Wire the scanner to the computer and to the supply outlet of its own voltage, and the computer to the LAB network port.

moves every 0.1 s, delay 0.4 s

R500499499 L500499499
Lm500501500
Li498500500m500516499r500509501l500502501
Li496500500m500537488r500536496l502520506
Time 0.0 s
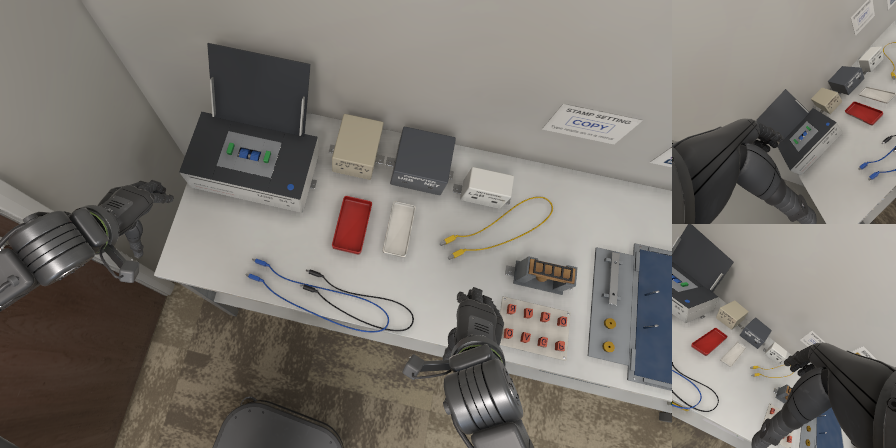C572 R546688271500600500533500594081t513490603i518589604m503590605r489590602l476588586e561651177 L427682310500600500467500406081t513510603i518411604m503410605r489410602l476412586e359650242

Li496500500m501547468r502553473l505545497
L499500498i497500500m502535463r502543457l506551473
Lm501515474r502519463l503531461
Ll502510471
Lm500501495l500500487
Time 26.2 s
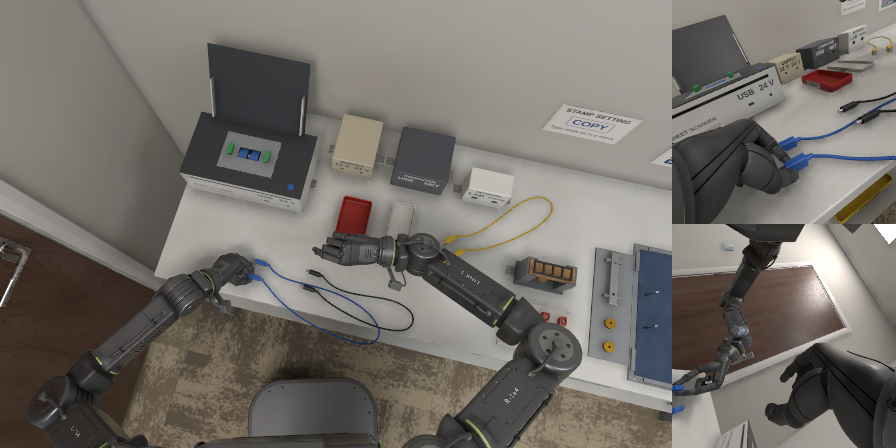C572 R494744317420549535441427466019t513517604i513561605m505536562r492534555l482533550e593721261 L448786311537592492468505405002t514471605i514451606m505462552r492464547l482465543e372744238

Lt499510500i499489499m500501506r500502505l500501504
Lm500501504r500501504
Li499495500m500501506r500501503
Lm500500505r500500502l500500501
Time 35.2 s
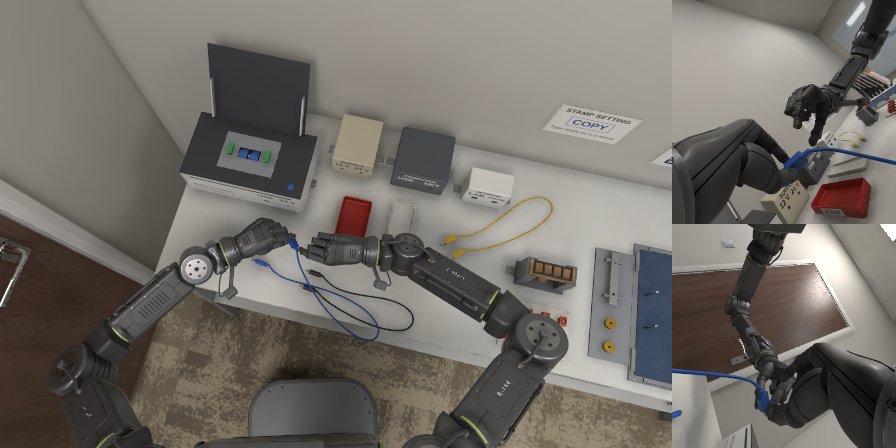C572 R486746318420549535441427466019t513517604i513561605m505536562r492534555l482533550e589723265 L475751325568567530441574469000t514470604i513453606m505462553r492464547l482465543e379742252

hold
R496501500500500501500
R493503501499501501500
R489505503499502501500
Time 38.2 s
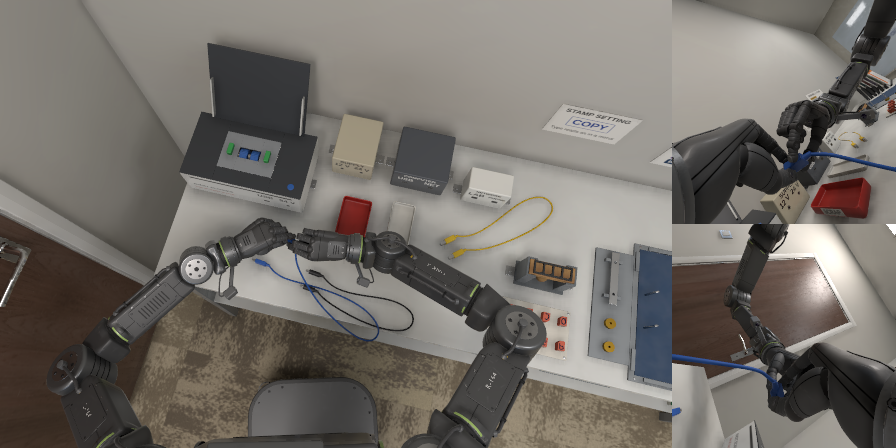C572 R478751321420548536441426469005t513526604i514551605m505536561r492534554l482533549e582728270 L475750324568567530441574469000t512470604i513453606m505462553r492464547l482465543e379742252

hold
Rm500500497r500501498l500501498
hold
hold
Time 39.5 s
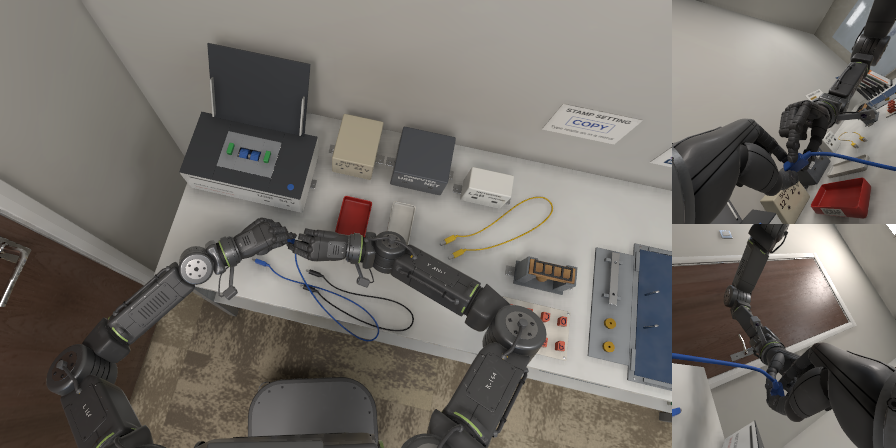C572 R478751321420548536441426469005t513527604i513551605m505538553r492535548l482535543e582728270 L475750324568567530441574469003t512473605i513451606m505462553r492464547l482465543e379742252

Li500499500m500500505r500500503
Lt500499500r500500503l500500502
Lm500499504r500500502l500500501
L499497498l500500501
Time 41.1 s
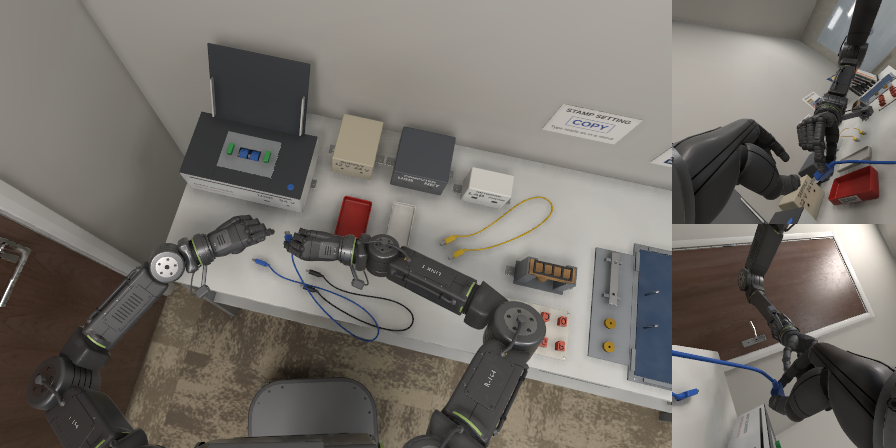C572 R475756323432559544428436475005t513527604i513551605m505538553r492536547l482535543e582726271 L461743324563568538433572483011t512477605i513444605m506463562r492467556l482467550e373739248

R476518513501514479500 L475507521526506516500
R476518515501514478500 L477508522526506516500
R475519517501514478500 L478509522526506515500
R476521521501514479500 L478510523526506515500e508500512
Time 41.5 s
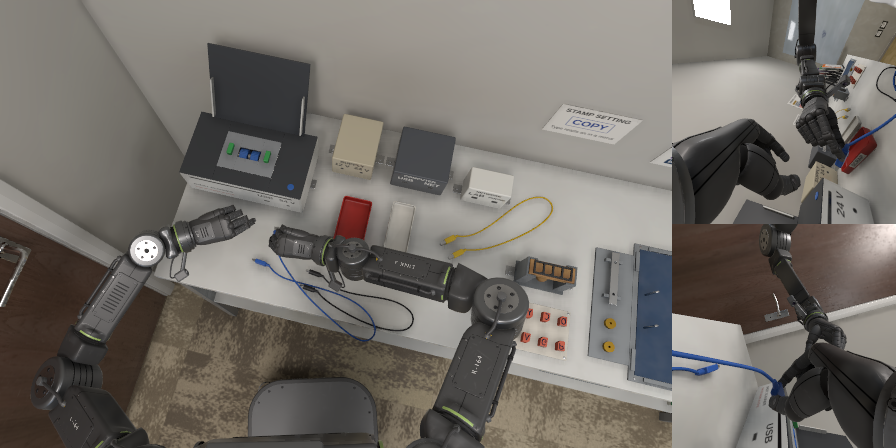C572 R466763329461574555409459490005t513527604i513551605m505538553r492536547l482535543e570714283 L449745333554563556419558513011t512477605i513444605m506463562r492467556l482467550e375740248

R478524525501513481500e434489512 L479510524525506515500e505499508
R483523528501510485500e447504505 L480511526525506515500e511499515
R490520528e465516501 L483512528525506516500e515500517
R496514522e482517499 L488512526523505514500e517500517
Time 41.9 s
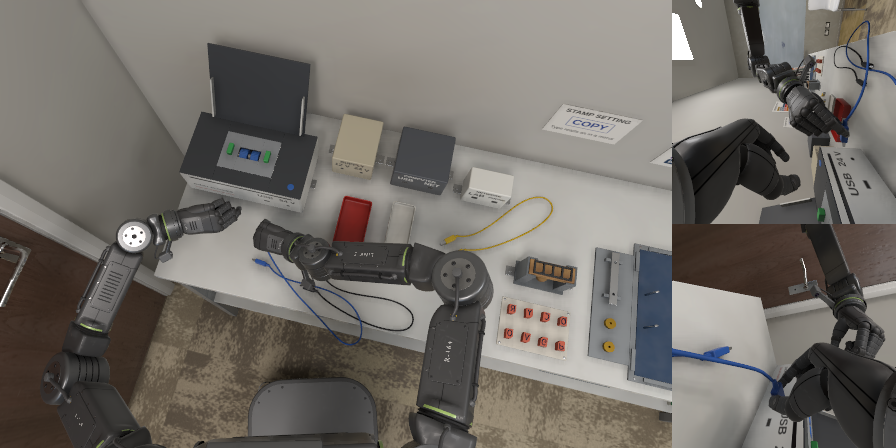C572 R459770334487579559402481503005t513527604i513551605m505538553r492536547l482535543e555705290 L442747341548554569413538532011t512477605i513444605m506463562r492467556l482467550e377741250

R500508512 L494510522519504512500
L499506514513503508500
L500503507507501505500
L501500501503500502500
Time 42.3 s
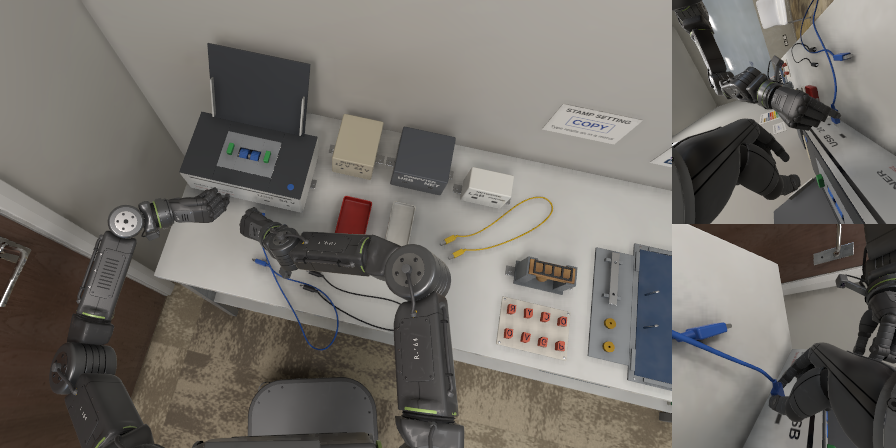C572 R454779345507579560401498514005t513527604i513551605m505538553r492536547l482535543e535705293 L434752352545538580412506547011t512477605i513444605m506463562r492467556l482467550e382741257

hold
L501499499
hold
L501499499
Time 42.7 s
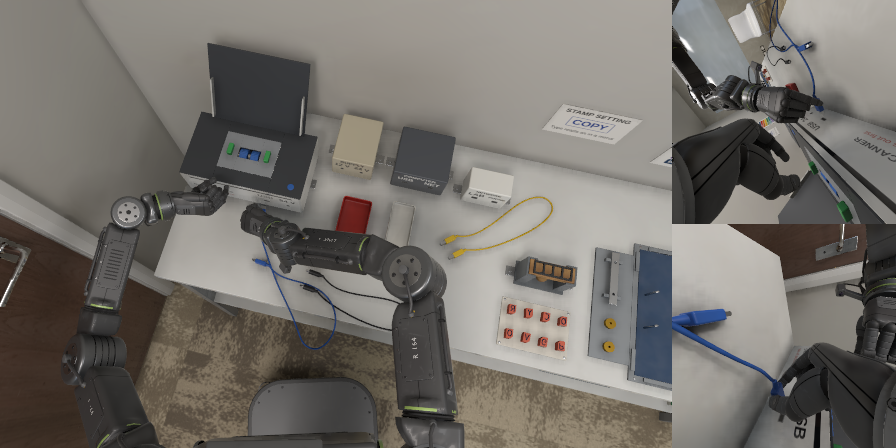C572 R454779346506579560401497514005t513527604i513551605m505538553r492536547l482535543e534707293 L433753356545532583413494549011t512477605i513444605m506463562r492467556l482467550e384741259

hold
R502500499 L502499498
hold
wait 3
Rt503521492i503482492
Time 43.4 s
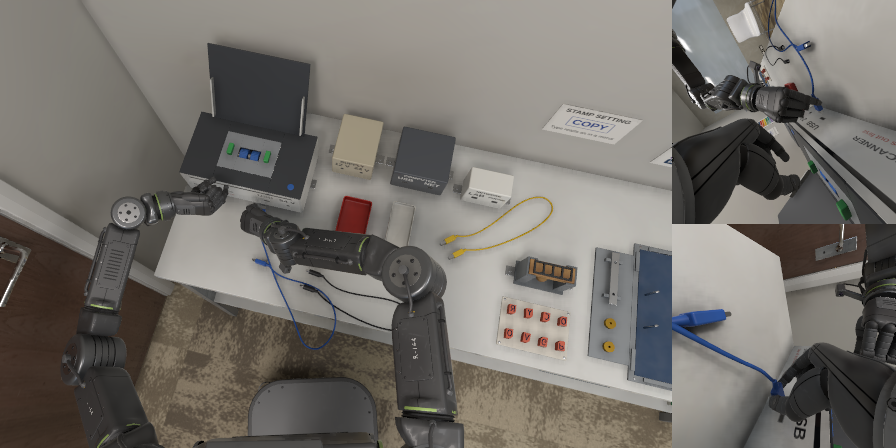C572 R454779346506579560401497514005t513527604i513551605m505538553r492536547l482535543e534707293 L433754356545532584413494549011t512477605i513444605m506463562r492467556l482467550e384741259

hold
hold
hold
R502499500502502499500
R503500502504503499500
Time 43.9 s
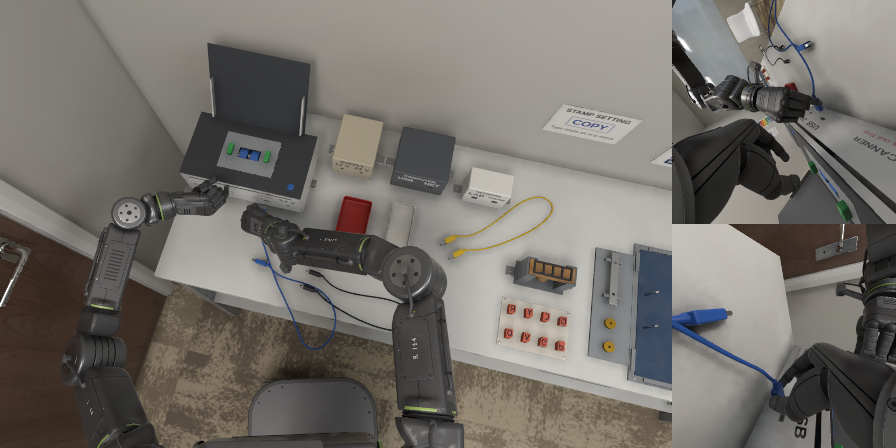C572 R454780346506579560401497514005t513527604i513551605m505538553r492536547l482535543e535707293 L433754356545532584413494549011t512477605i513444605m506463562r492467556l482467550e384741259

R504500504504503499500
R504500505
R503499505501501499500
R502499505
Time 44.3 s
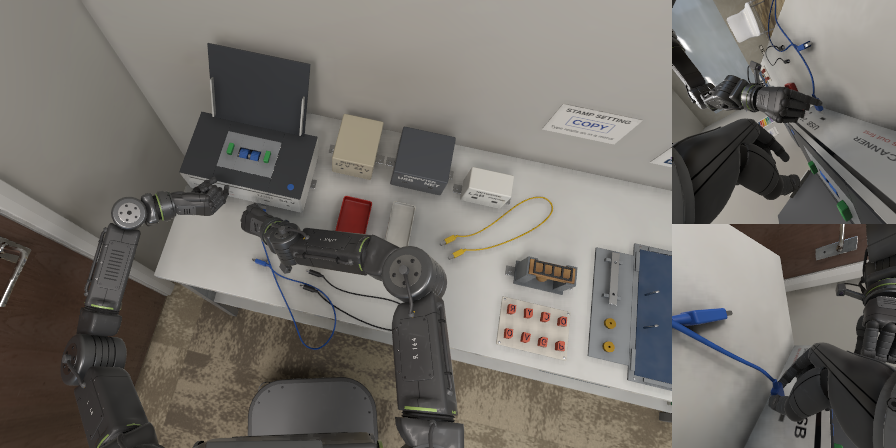C572 R454780347507579561401497514005t513527604i513551605m505538553r492536547l482535543e535707293 L433754356545532584413494549011t512477605i513444605m506463562r492467556l482467550e384741259

R502499505
R503500505
hold
R502499501
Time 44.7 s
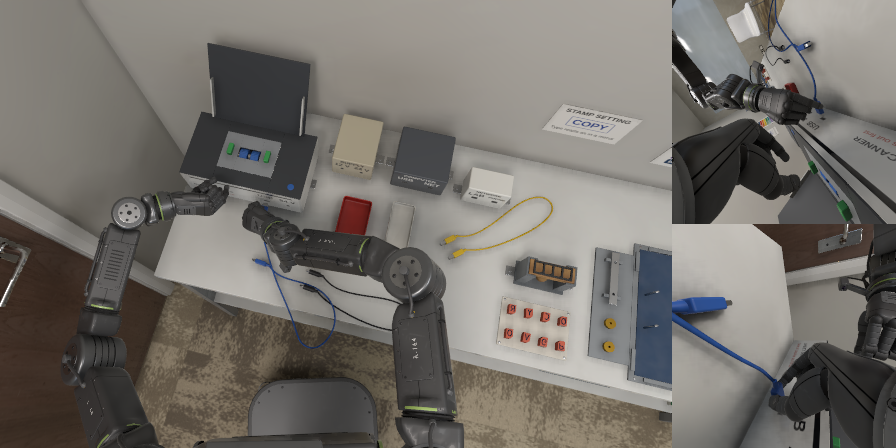C572 R455780349509577563401498517005t513527604i513551605m505538553r492536547l482535543e535709293 L433754356545532584413494549011t512477605i513444605m506463562r492467556l482467550e384741259

hold
hold
hold
R503500501t502524490i504478490
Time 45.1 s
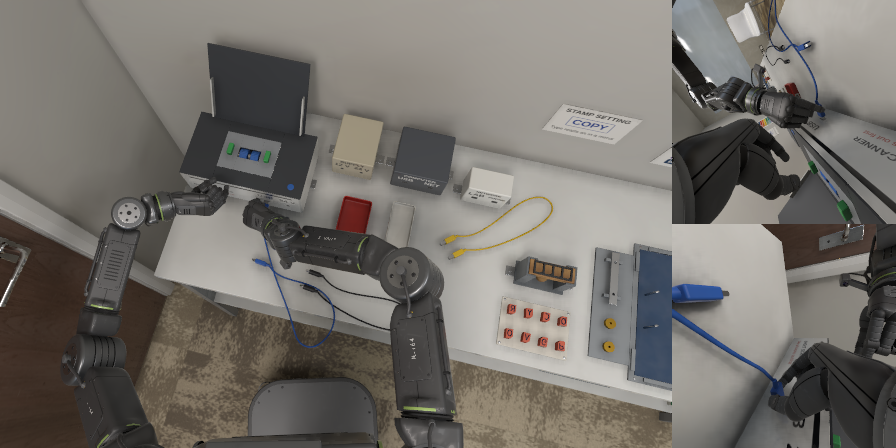C572 R455780350510577563401498517005t514527604i513551605m505538553r492536547l482535543e534708293 L433753356545532584413494549011t512477605i513444605m506463562r492467556l482467550e384741259

R503500503t502525489i504477489
R504499504
R504499505t502525489
R504498504i504476489
R504497504
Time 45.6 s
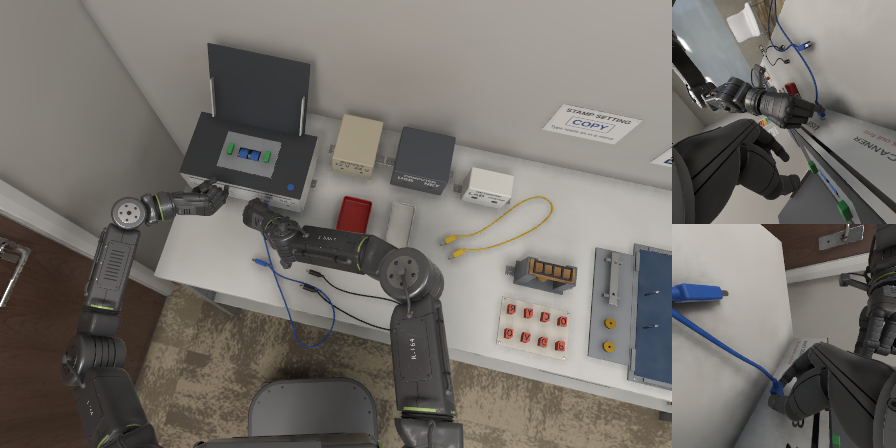C572 R455780350509577563401498517004t514527604i513551605m505538553r492536547l482535543e534708293 L433753356545532584413494549011t512477605i513444605m506463562r492467556l482467550e384741259

hold
hold
R504502504
R504504504
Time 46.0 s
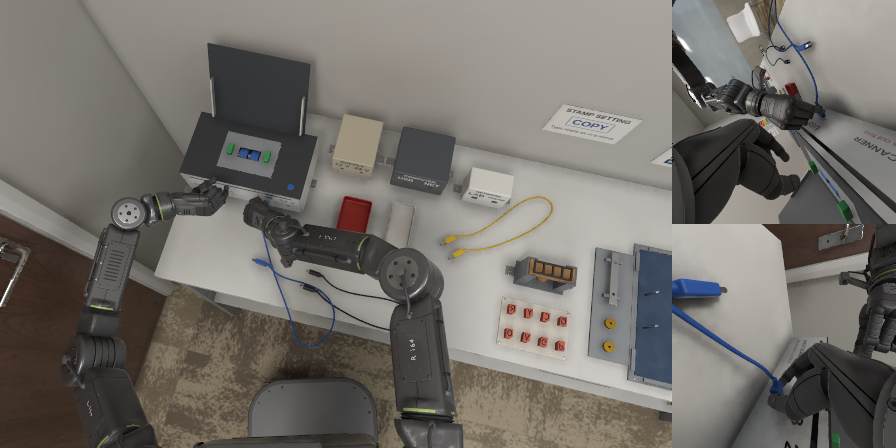C572 R456779351509577563401498517004t515528604i514551605m505538553r492536547l482535543e534708293 L433753356545532584413494549011t512477605i513444605m506463562r492467556l482467550e384741259

R503505504
R503503504
R504499504
R504495504t499524490
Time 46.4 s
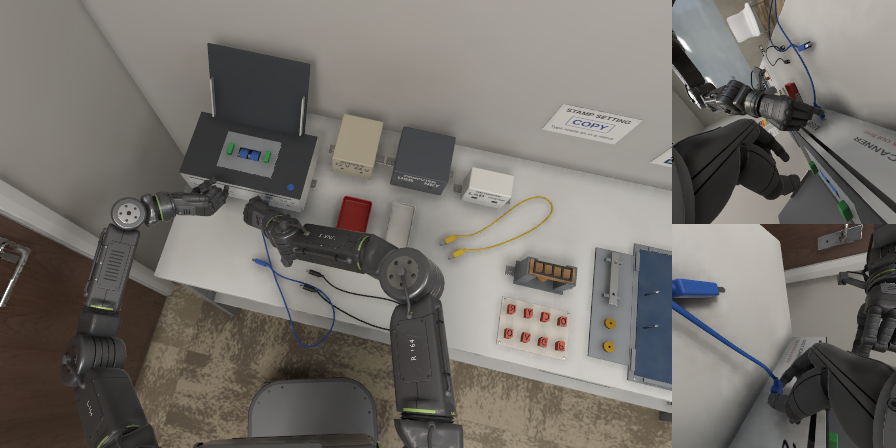C572 R456779351509577563401498517004t515528604i513551605m505538553r492536547l482535543e534707293 L433753356545532584413494549011t512477605i513444605m506463562r492467556l482467550e384741259

R505495504
hold
R505501504
R504504504
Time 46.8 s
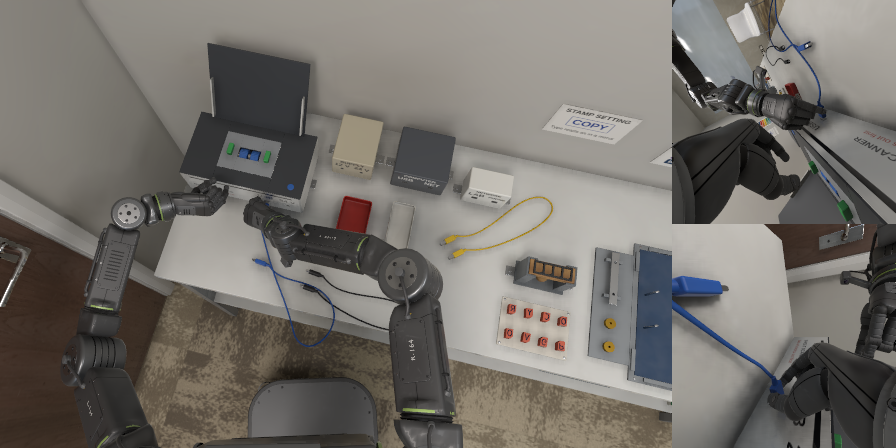C572 R455780351509577563401498517004t516528604i513551605m505538553r492536547l482535543e533708293 L433753356545532584413494549011t512477605i513444605m506463562r492467556l482467550e384741259

hold
R504502505
R504499505
R503498505
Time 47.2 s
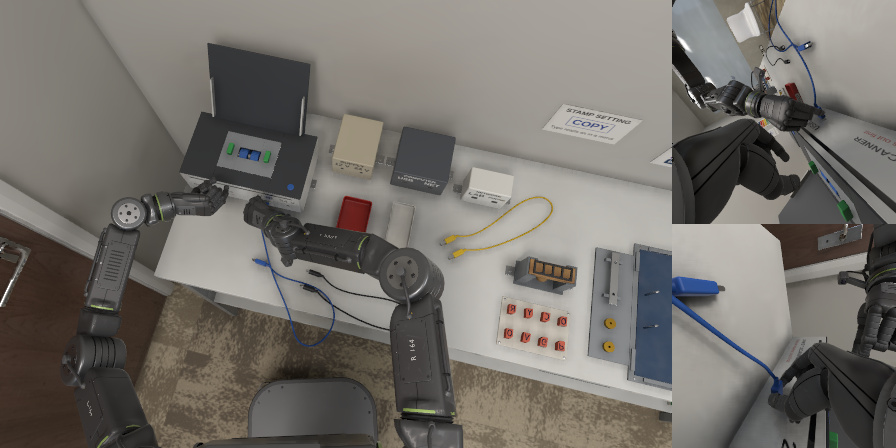C572 R456779351509577563401498516004t515528604i513551605m505538553r492536547l482535543e534707293 L433753356545532584413494549011t512477605i513444605m506463562r492467556l482467550e384741259

hold
R504500505t498523490i504475488
hold
hold
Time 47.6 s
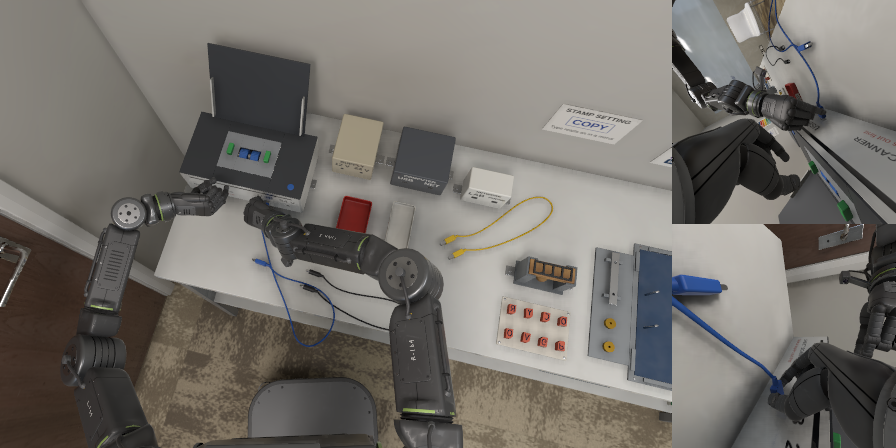C572 R456779352509577563401498516004t515528604i513551605m505538553r492536547l482535543e533708293 L433753356545532584413494549011t512477605i513444605m506463562r492467556l482467550e384741259

hold
R505500504
R506499504
hold
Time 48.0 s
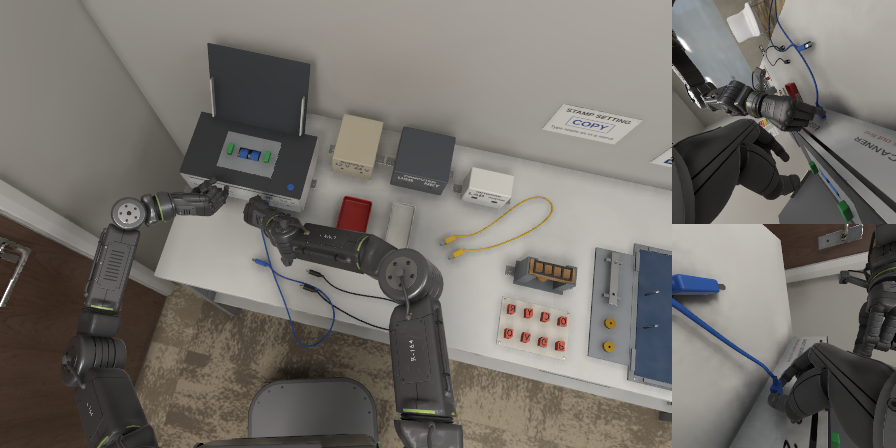C572 R456779352509577563401498517004t516528604i514551605m505538553r492536547l482535543e533708293 L433753356545532584413494549011t512477605i513444605m506463562r492467556l482467550e384741259

hold
R505503504
R504505505
R504505505
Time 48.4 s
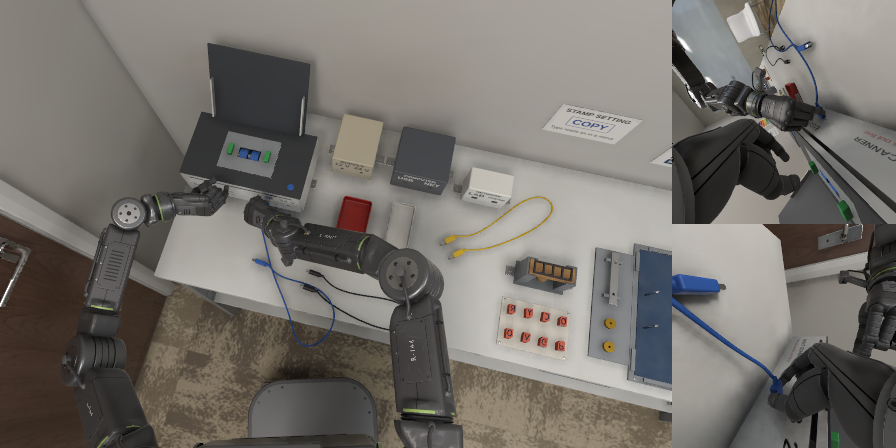C572 R456779352509577563401498517004t515528604i515551605m505538553r492536547l482535543e534708293 L433753356545532584413494549011t512477605i513444605m506463562r492467556l482467550e384741259

hold
R504499505
R504496505
R505495505
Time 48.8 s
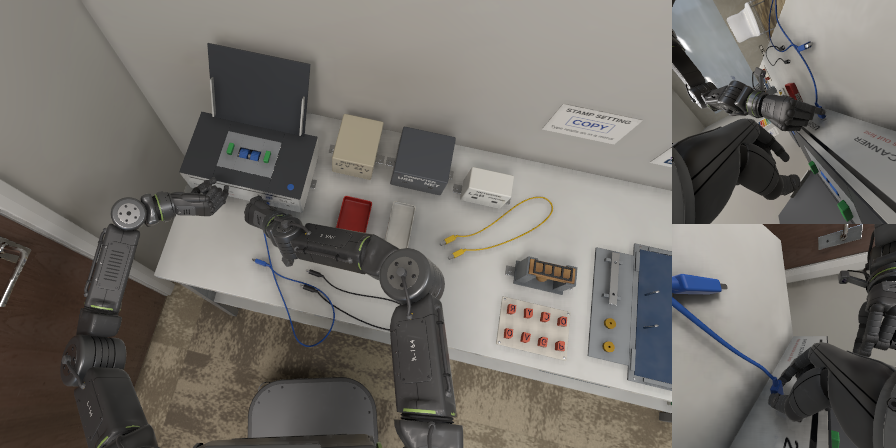C572 R456780352509577563401498516004t515528604i515551605m505538553r492536547l482535543e534708293 L433753356545532584413494549011t512477605i513444605m506463562r492467556l482467550e384741259

R505497505
R505501505
R505504505
R505504505
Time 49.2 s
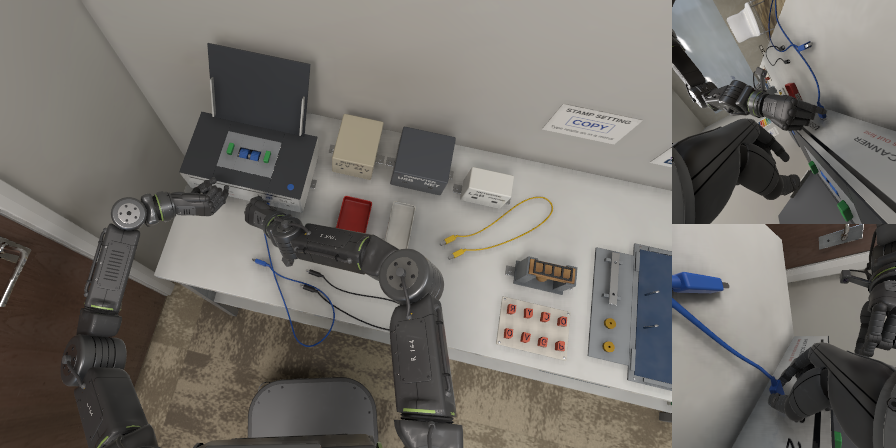C572 R456779352509577563401498516004t515528604i515551605m505538553r492536547l482535543e534708293 L433753356545532584413494549011t512477605i513444605m506463562r492467556l482467550e384741259

R504503506
R503500506
R503498505
hold
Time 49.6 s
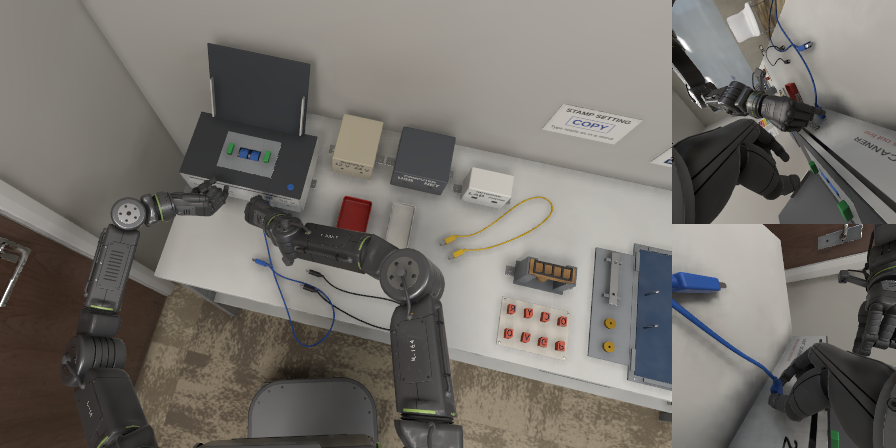C572 R456779352509577563401498516004t515528604i515551605m505538553r492536547l482535543e534708293 L433753356545532584413494549011t512477605i513444605m506463562r492467556l482467550e384741259

R504500504
hold
hold
hold
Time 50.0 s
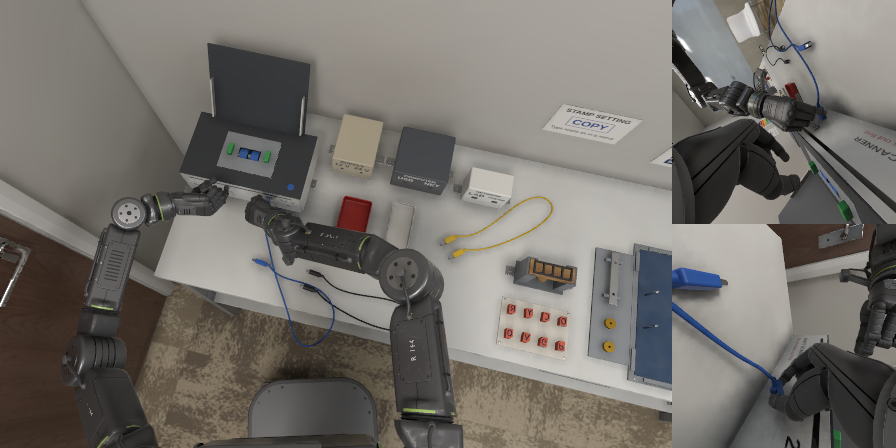C572 R456780352509577563401498517004t514528604i515551605m505538553r492536547l482535543e534708293 L433753356545532584413494549011t512477605i513444605m506463562r492467556l482467550e384741259

R502500500
R501500498
R501500497
R501500497i503474487
hold
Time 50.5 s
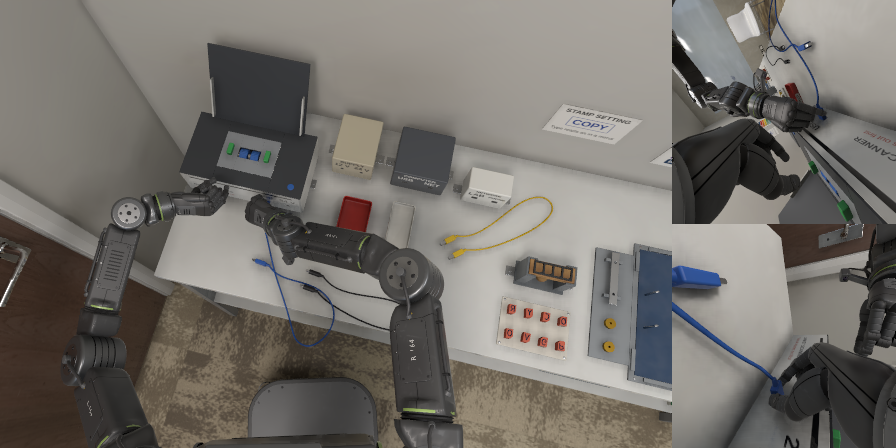C572 R456780353509577563401498517004t514528604i515551605m505538553r492536547l482535543e534708293 L433753356545532584413494549011t512477605i513444605m506463562r492467556l482467550e384741259

Rt501518493i502480491
Rt501506498i501493498
Rt500499500i498500500
Rt499499500i495501500
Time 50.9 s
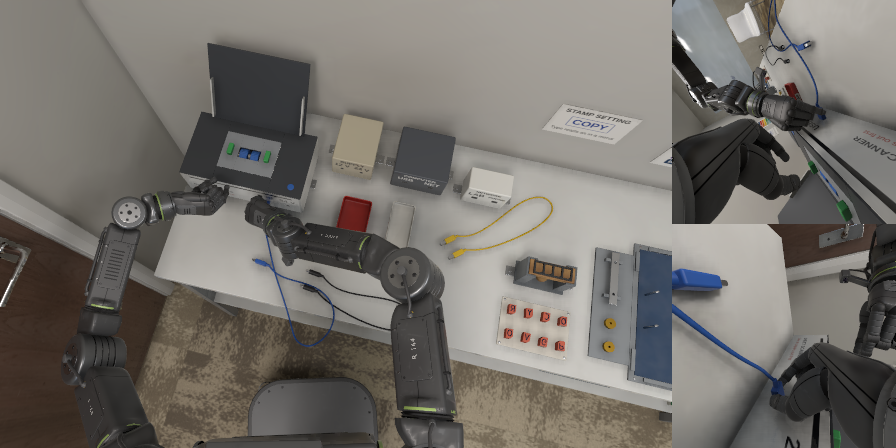C572 R456780352510577563401498517004t512528604i514551605m505538553r492536547l482535543e534709293 L433754356545532584413494549011t512477605i513444605m506463562r492467556l482467550e384741259

Rt500499500i498502500
Rt500498500i499502500
Rt501495500i500504500m500500502r500499501l500500501
Rt500495500i499504499m500499505r500499504l500499503
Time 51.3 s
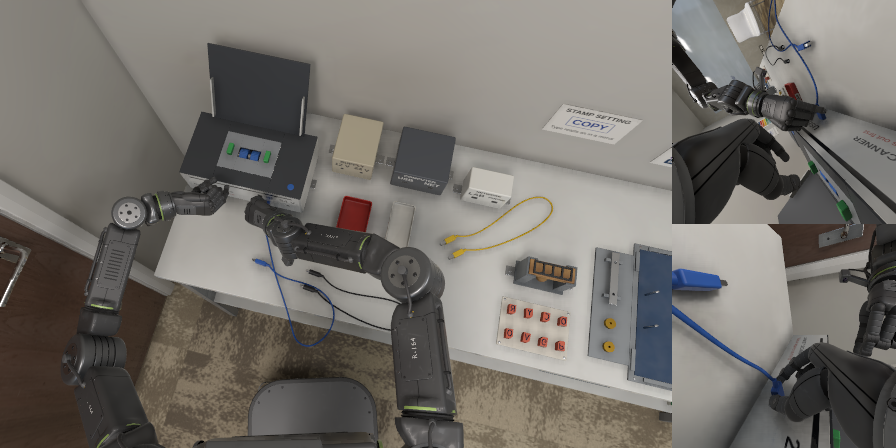C572 R456780352510577563402498517006t513526604i515553606m505538553r492536547l482535543e534709293 L433754356545532584413494549011t512477605i513444605m506463562r492467556l482467550e384741259

Rm500498506r500499503
Ri499501500m500499506r500499505l501498503
Rm500500505r500499504l501499503
R501497497r500499504l501499502
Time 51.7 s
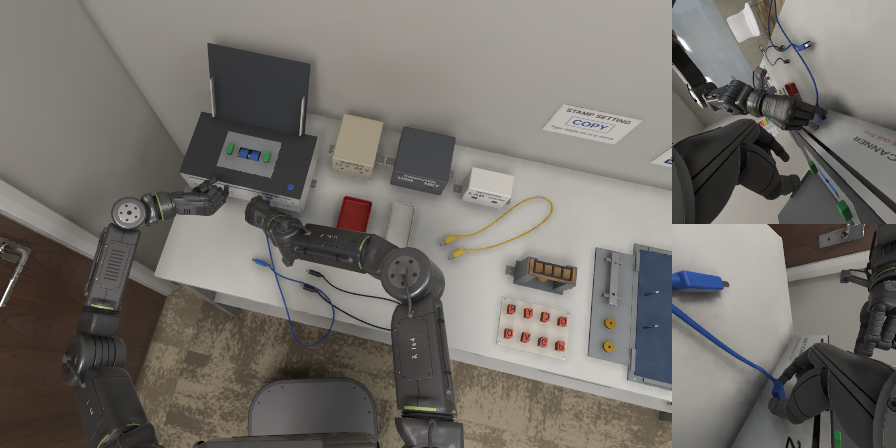C572 R456780352510577563401498517013t513522604i514557606m505537555r492535549l482534544e534709293 L433754356545532584413494549011t512477605i513444605m506463562r492467556l482467550e384741259

R501494495r500500502
R500489491l500500501
R499486488r500500501l500500501
R499485488e503489501
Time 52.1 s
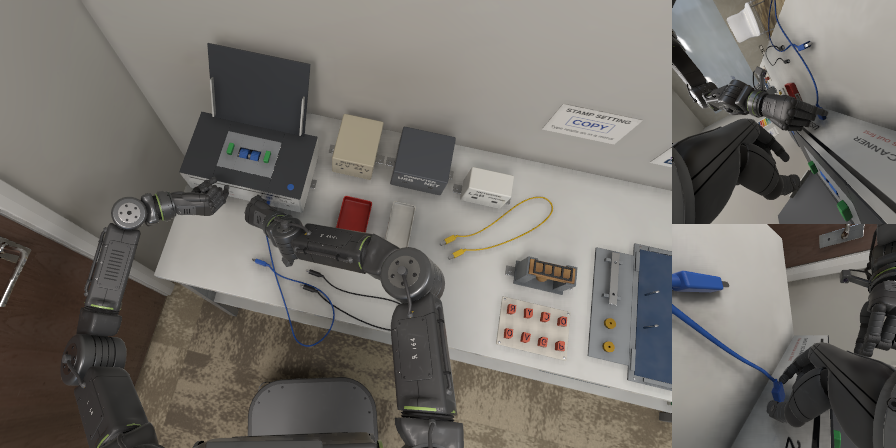C572 R456780352510577563401498517014t512521604i513558606m505536561r492534553l482533548e534709293 L433754356545532584413494549011t512477605i513444605m506463562r492467556l482467550e384741259

R500487490l500500501e501489501
R500492493
R501496496
R501498498
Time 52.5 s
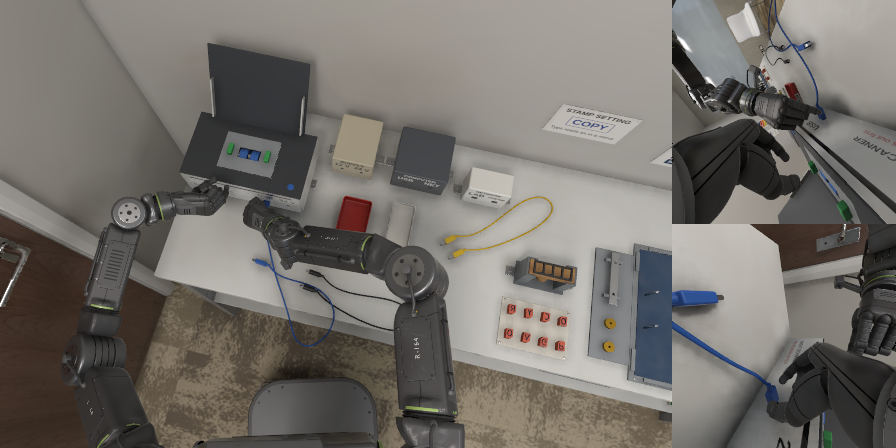C572 R456776349510577563401498517014t512521604i513558606m505536562r492534555l482532549e536706293 L433754356545532584413494549011t512477605i513444605m506463562r492467556l482467550e384741259

hold
hold
R505492492500496505500t500497501i499503500 L500497494495496498500
R511484484499493510500 L500496489490492496500
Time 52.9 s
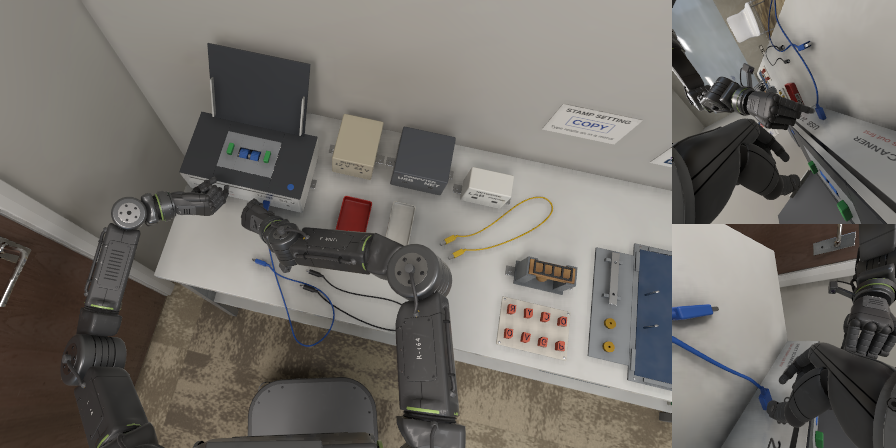C572 R456774347510577563401498517014t512521604i513558606m505536562r492534555l482532550e536704293 L433754356545532584413494549011t512477605i513444605m506463562r492467556l482467550e384741259

R521475477499488516500t500498500i500502500 L502496483484487493500
R529471473498485520500 L505497479481485491500
R535471472498483522500 L507497478478483490500
R537473472498482523500 L508499479477482489500
R538475474498482524500 L509500481477482489500e483489488
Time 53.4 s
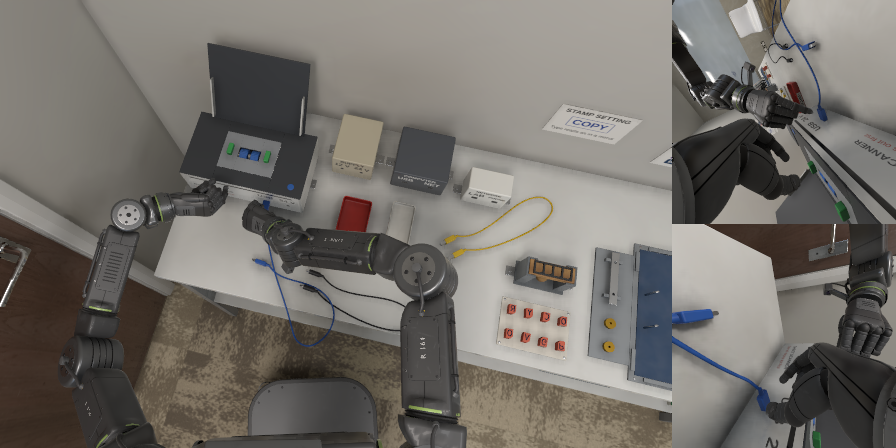C572 R456772345504577563401494514018t512518605i512560606m505536562r492534555l482532550e541704293 L433753355542535584411498546011t512477605i513444605m506463562r492467556l482467550e382741257

R539476475498482524500 L509502482477482489500
R541477475498482523500 L509502482477482490500
R542477475498482523500 L510503482477482489500
R543476475498482523500 L510503483477482489500
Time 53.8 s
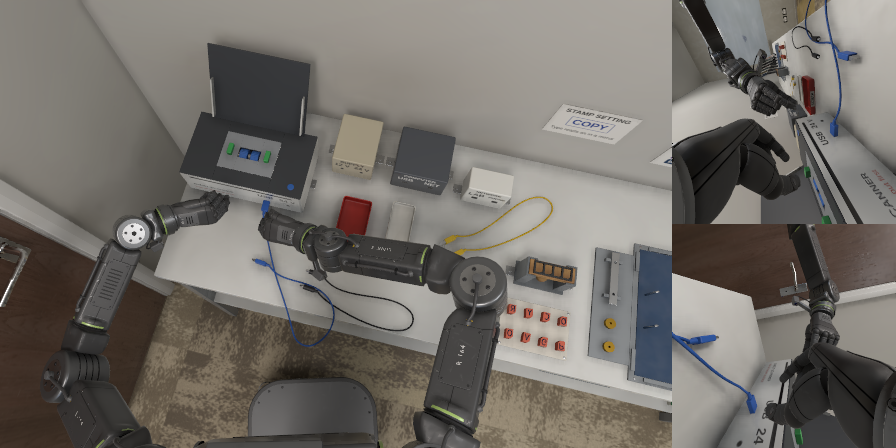C572 R467761335469575558406466493018t512518604i513561606m505536562r492534556l482532550e570709284 L435753347529554579404520521011t512477605i513444605m506463562r492467556l482467550e375739249

R543477475498483522500 L510504484476482489500
R539479477499487518500 L510504485476481489500
R532483481499491512500 L510504485476481489500
R520489487 L511506485476481489500
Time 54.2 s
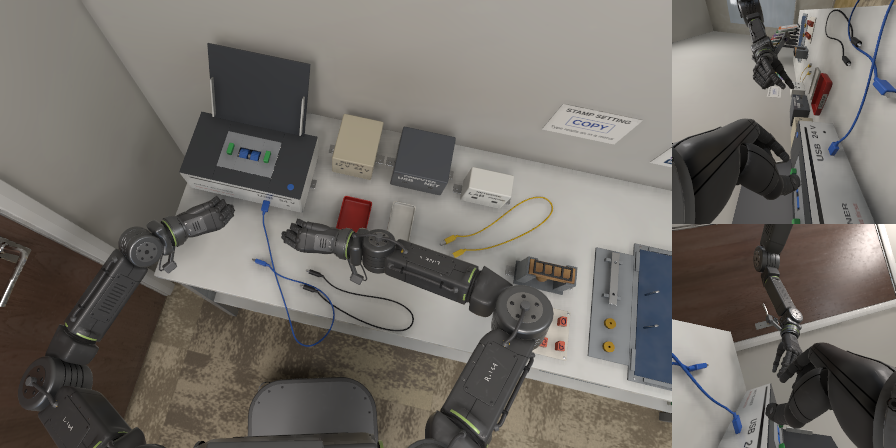C572 R479753327442565548420445478018t512518604i513561606m505536562r492534556l482532550e583713275 L437755342521570569406533496011t512477605i513444605m506463562r492467556l482467550e370735247

L510506486477482490500
R502498498500499501500 L510508486477482490500
L509508486477481490500
L510509486476481489500
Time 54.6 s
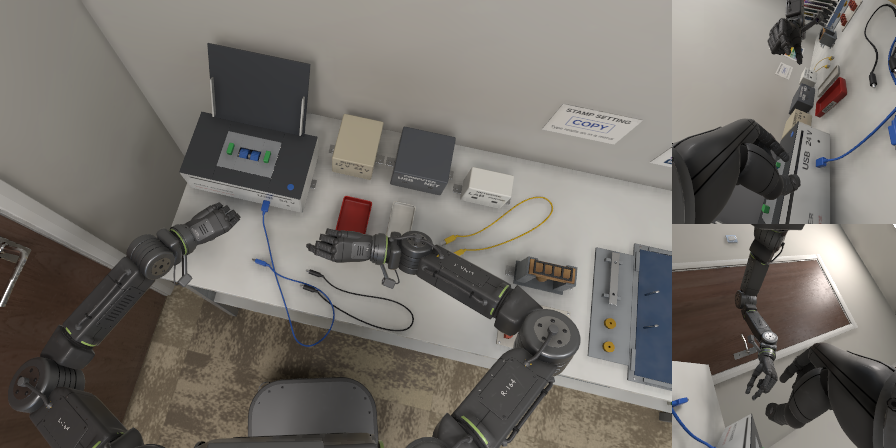C572 R492745319422551536438428467018t512518604i513561606m505536562r492534556l482532550e592715265 L440757336518584551415539465011t512477605i513444605m506463562r492467556l482467550e369732247

L510510486476481489500
L510512486477482489500
L510514486477482490500
L510517487477482490500
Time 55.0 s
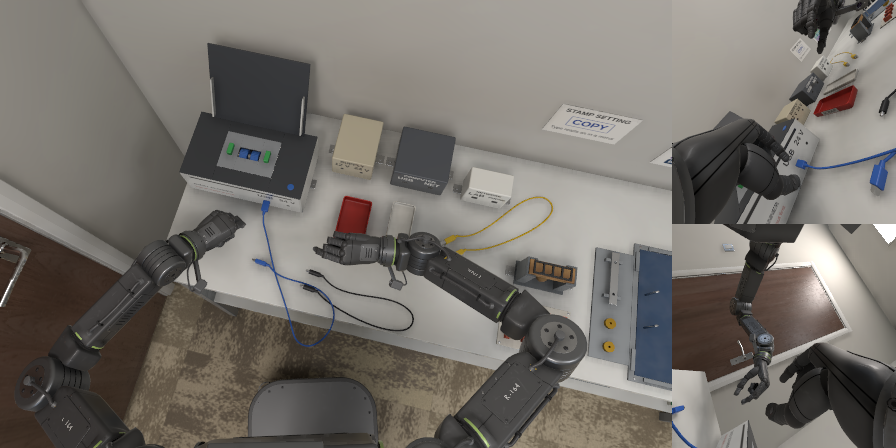C572 R494744317420549535441427466018t512518604i513561606m505536562r492534556l482532550e593714264 L444760331520593530431535437011t512477605i513444605m506463562r492467556l482467550e370735247

L509520488478483491500
L508524489484487493500
L506525490490492496500
L504519493
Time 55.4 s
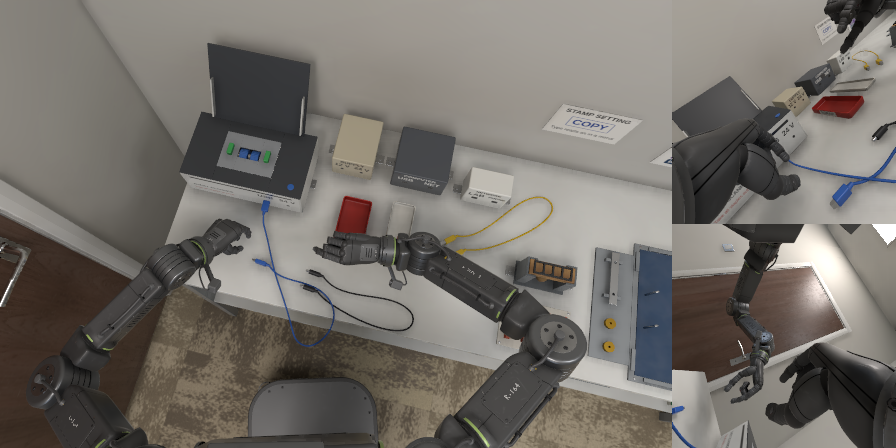C572 R494744317420549535441427466018t512518604i513561606m505536562r492534556l482532550e593714264 L448764325528596508451521415011t512477605i513444605m506463562r492467556l482467550e373739248

hold
hold
hold
hold
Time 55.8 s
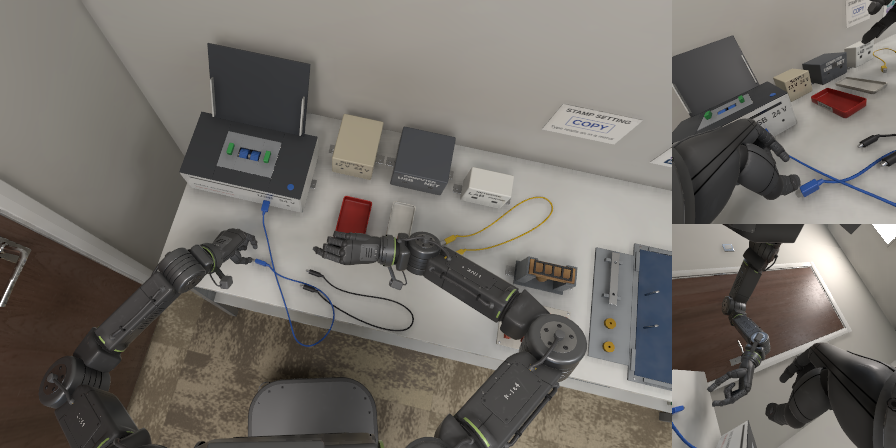C572 R494744317420549534441427466018t512518604i513561606m505536562r492534556l482532550e593714264 L451772321537593493468506405011t512477605i513444605m506463562r492467556l482467550e376743247

hold
hold
R499499499 L499499500
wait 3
L499504499
L499509499
